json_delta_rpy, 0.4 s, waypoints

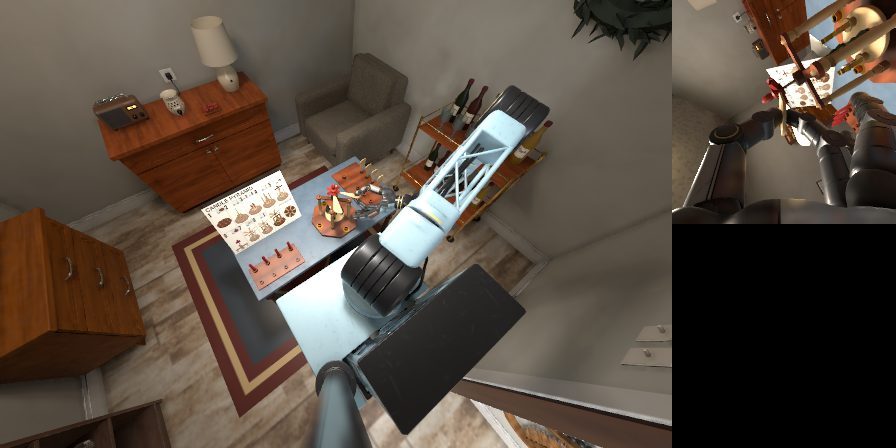R 458 -283 281, 78 59 -20, -46 34 -82, 0, tips 0 -12 175, 30 95 176, 0 8 177, -30 96 176. Camera -6 165 1150, 40 -28 -87, -57 -82 0

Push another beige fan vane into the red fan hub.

{"arm": {"position": {"x": -15.6, "y": 28.3, "z": 0.7}, "rotation": {"roll": 0.1, "pitch": 0.0, "yaw": -14.6}, "thumb": {"thumb_x": 0.0, "thumb_y": 23.4, "thumb_z": -13.0}, "index": {"index_x": 0.0, "index_y": -0.1, "index_z": 0.1}, "middle": {"middle_x": 0.0, "middle_y": -36.3, "middle_z": -24.2}, "ring": {"ring_x": 0.0, "ring_y": -0.3, "ring_z": 0.1}}}
